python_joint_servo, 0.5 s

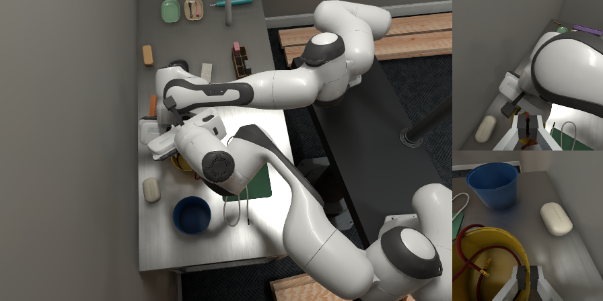R joints -118 -68 108 94 119 85 71, 762 -98 65, 21 75 -63, 96 -28 -1, 4. L joints -24 60 80 88 -42 33 -203, 711 -81 278, 25 -74 -63, -95 -32 0, 3. Camera 674 347 1087, -8 -37 -93, -97 25 -1
right.servo_j([-2.052, -1.193, 1.882, 1.635, 2.077, 1.487, 1.246])
right.gripper.move(0.004)
left.servo_j([-0.425, 1.054, 1.394, 1.536, -0.734, 0.576, -3.539])
left.gripper.move(0.003)

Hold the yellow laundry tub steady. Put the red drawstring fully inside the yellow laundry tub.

right.servo_j([-2.049, -1.194, 1.881, 1.638, 2.081, 1.480, 1.238])
right.gripper.move(0.000)
left.gripper.move(0.000)
